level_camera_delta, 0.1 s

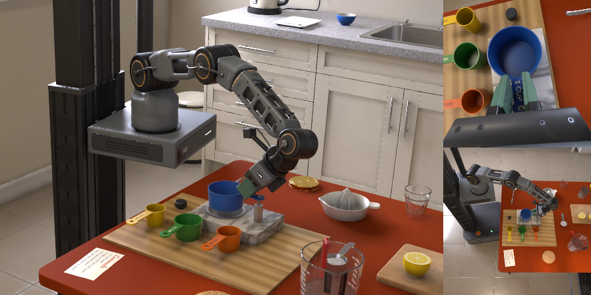R 89 703 1628, -55 76 35, 53 -1 85, 19. Base. Camera 818, 1 35 94, 100 -4 0

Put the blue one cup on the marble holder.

R500506500500500500481 B500500500
